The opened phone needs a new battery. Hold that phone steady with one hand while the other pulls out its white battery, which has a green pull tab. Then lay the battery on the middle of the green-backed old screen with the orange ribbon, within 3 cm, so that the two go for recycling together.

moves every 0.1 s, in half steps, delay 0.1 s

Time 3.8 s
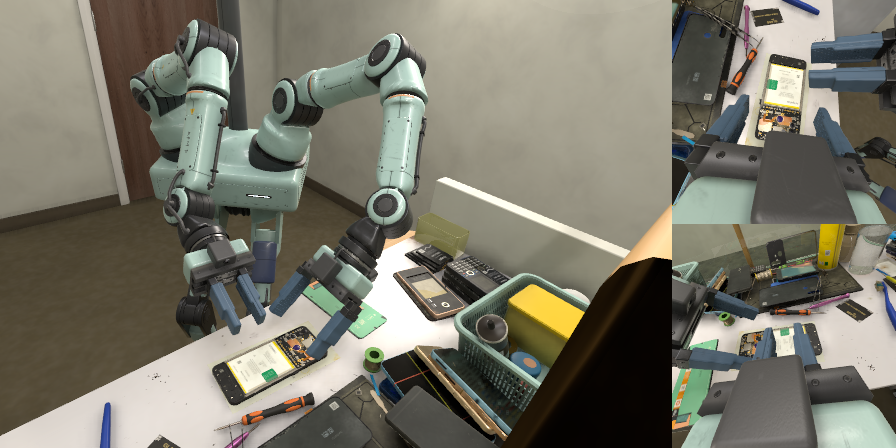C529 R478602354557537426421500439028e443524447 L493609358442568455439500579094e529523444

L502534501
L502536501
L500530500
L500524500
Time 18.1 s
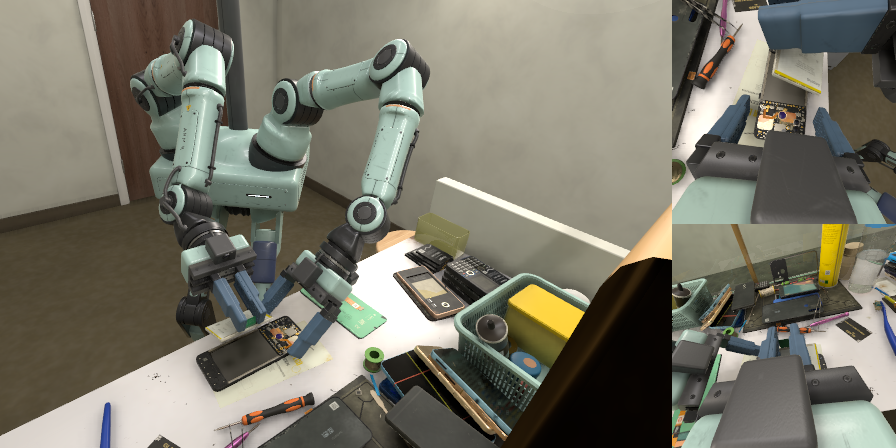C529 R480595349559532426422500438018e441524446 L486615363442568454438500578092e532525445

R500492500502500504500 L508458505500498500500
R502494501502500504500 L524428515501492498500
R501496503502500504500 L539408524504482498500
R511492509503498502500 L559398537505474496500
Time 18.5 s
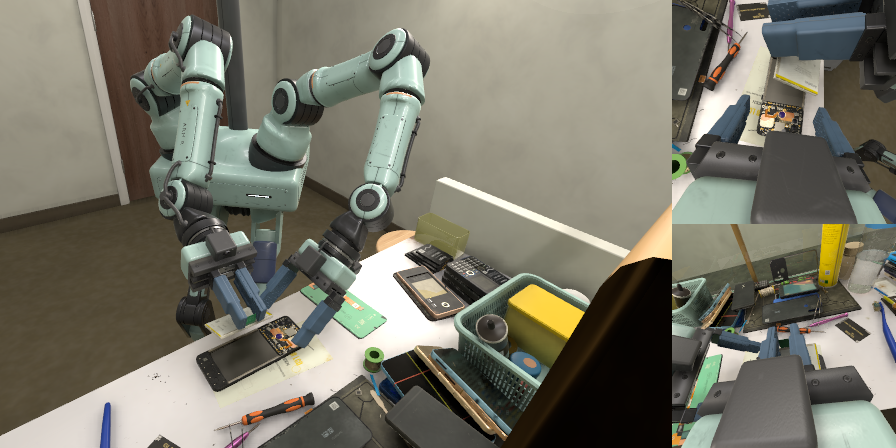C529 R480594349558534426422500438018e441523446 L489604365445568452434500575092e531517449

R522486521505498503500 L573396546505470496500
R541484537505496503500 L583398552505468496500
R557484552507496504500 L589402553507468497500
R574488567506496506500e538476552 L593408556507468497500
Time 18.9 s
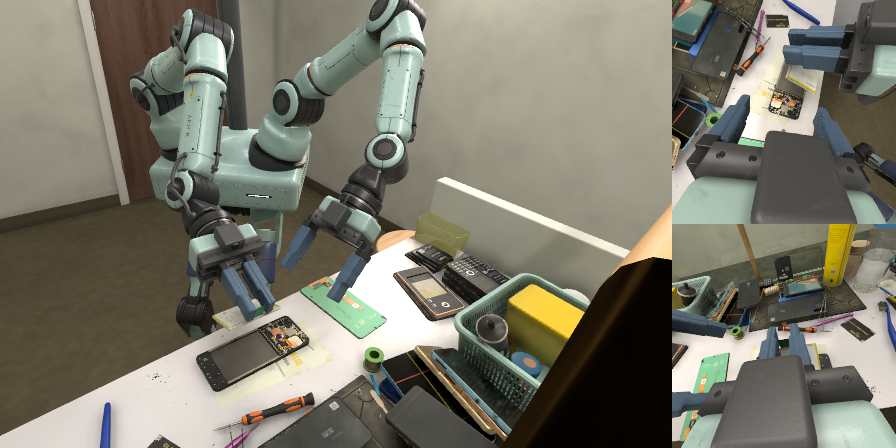C529 R485592353559536428423500436018e442519449 L501590372454571446423500564092e528501462

R584492576506498506500e546478562 L596412558507468497500
R592494583506498506500e551484570 L598416559507468497500
R596498588506496506500e550488571 L598420561507468497500
R598504589507496504500 L593428556506470494500
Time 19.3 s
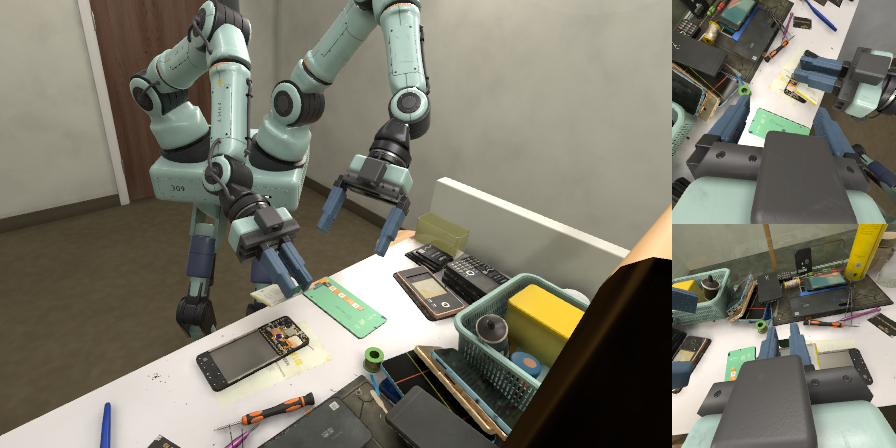C529 R498591365559540430424500435018e449516459 L516576381466573441413499550092e520489474

R596508588507496504500 L581436551505470496500
R587514580507496504500 L567450540505472496500
R575518568506496506500 L552462530505474496500
R557524552506496506500 L533476518504482498500
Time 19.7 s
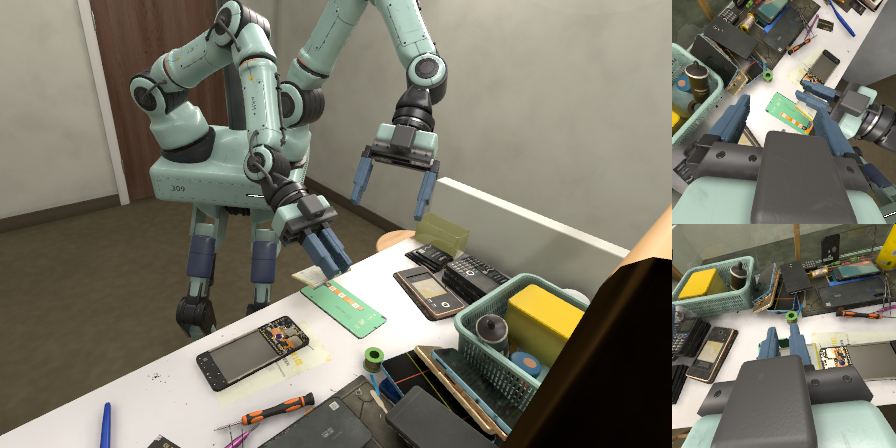C529 R512592378560544433425500434018e456516469 L527567388477576439406500535092e512483481

R541526537
R524520522503498502500
hold
R505504503
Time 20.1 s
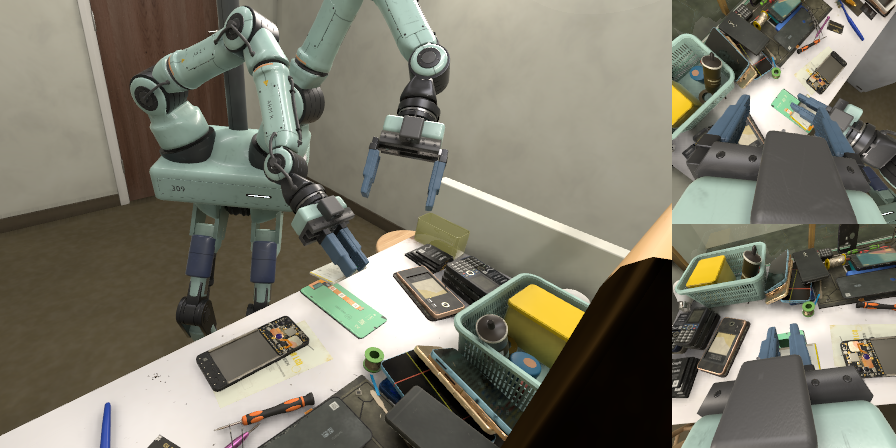C529 R518596383560547435426500433018e458518471 L529566389480576439405500531092e511483482

L500500500
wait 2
R501514498
R503528495
R507542493
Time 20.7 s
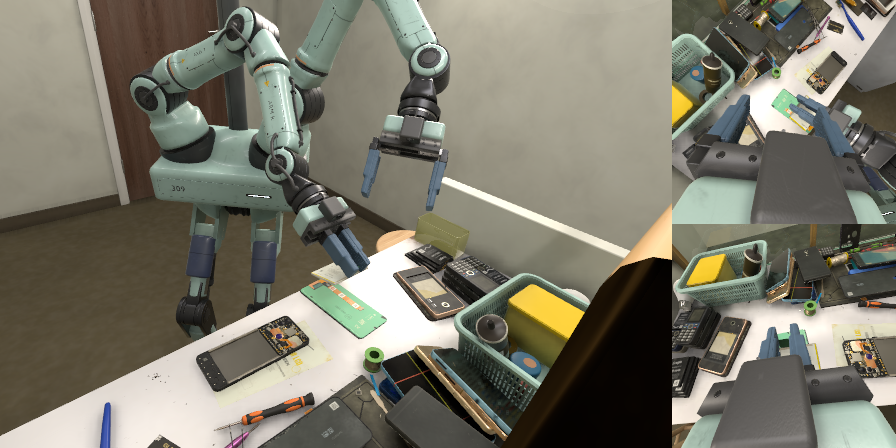C529 R518597383560547435426500433018e459519471 L529566389480576439405500531092e511483482

R509550489
R513556487
R514560485
R513556487e517556487
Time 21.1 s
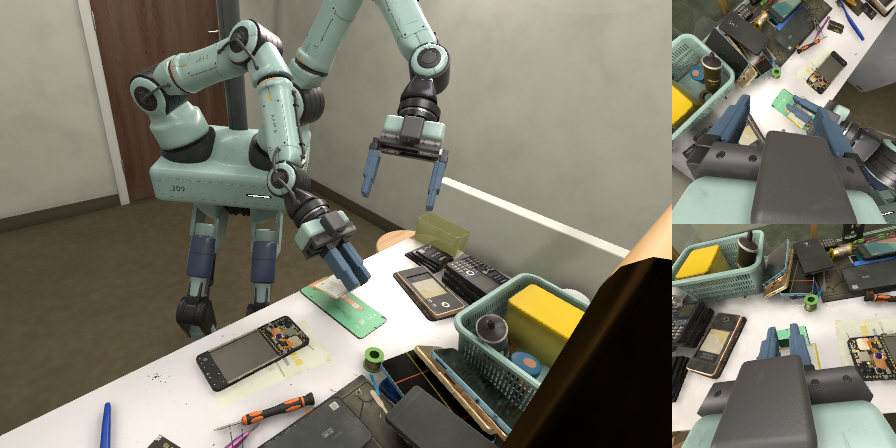C529 R520604381560547435426500433018e461527469 L529566389480576439405500531092e511483482

R509548489e514548492
R506536494
R502528497
R501518498
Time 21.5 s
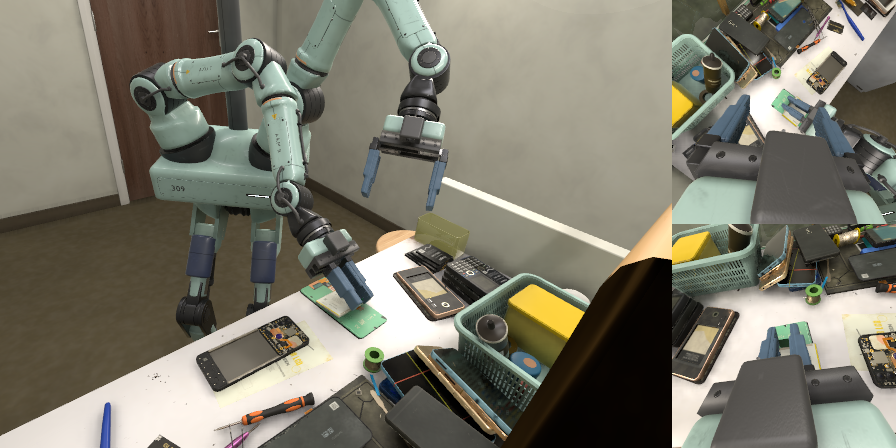C529 R521612379560547435426500433018e463534467 L529566389480576439405500531092e511483482

R500510500500500500516
R500504500
hold
hold
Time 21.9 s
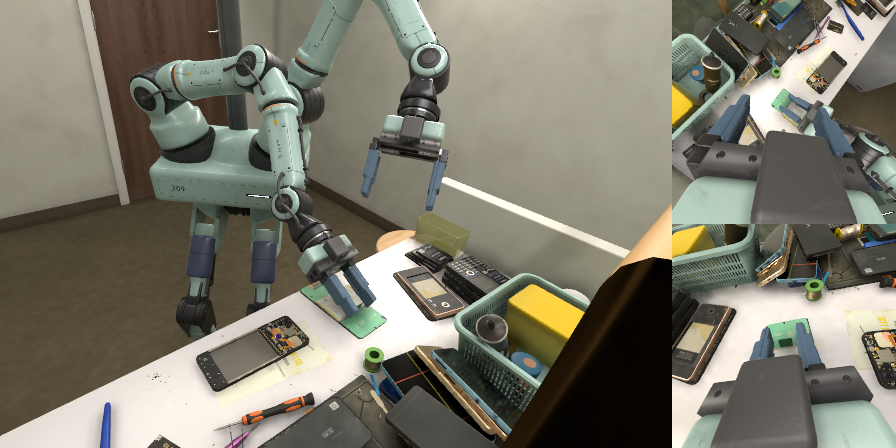C529 R521614379560547435426500433034e463535467 L529566389480576439405500531092e511483482

hold
hold
hold
hold
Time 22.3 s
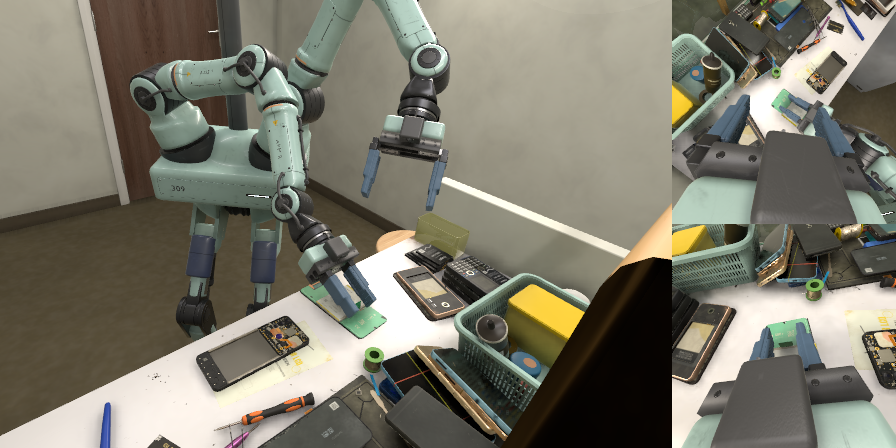C529 R521614379560547435426500433034e463535467 L529566389480576439405500531092e511483482

hold
R496478502
R493456507
R483426520
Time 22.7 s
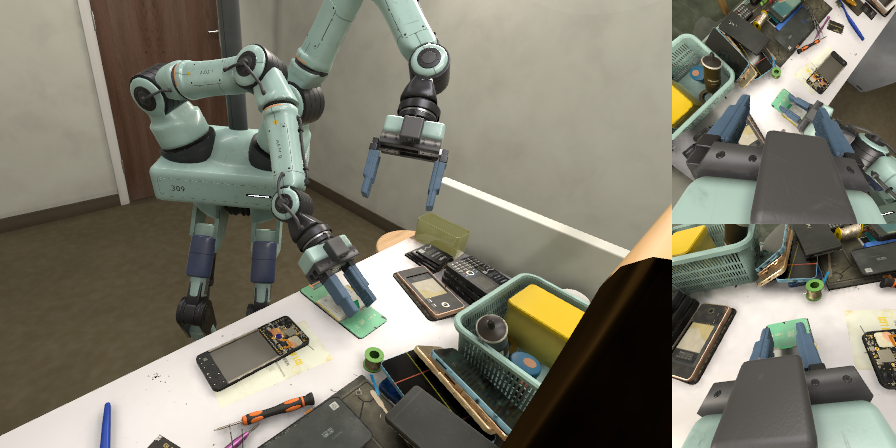C529 R521612379560547435426500433034e463532468 L529566389480576439405500531092e511483482

R470412533
R456408548
R448414557e472400556
R448432557
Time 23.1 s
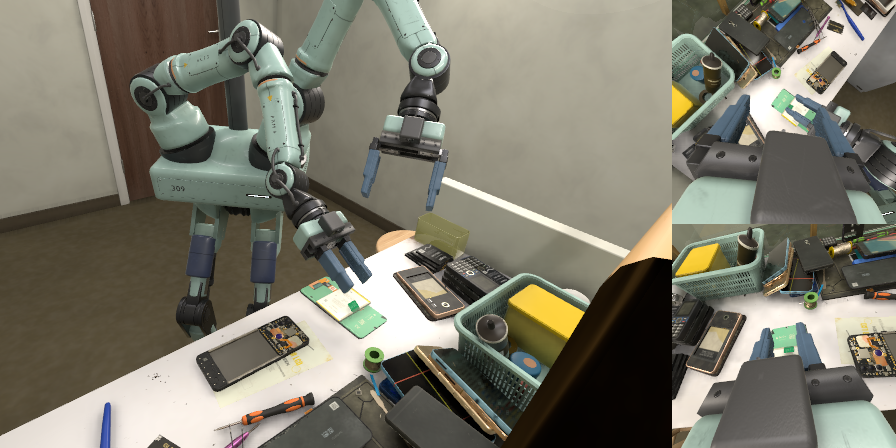C529 R516599384560547435426500433034e459518473 L529566389480576439405500531092e511483482

R457450551
R471472531
R485486517
hold
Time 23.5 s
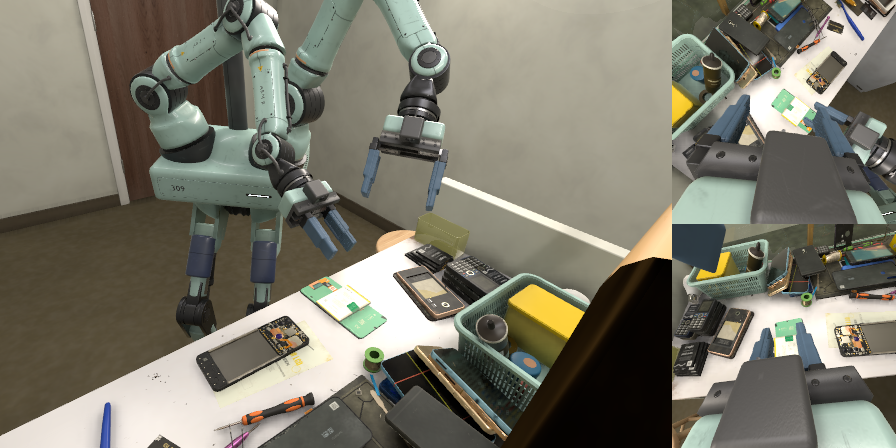C529 R510591392560547435426500433034e456510479 L529566389480576439405500531092e511482482

hold
hold
hold
hold
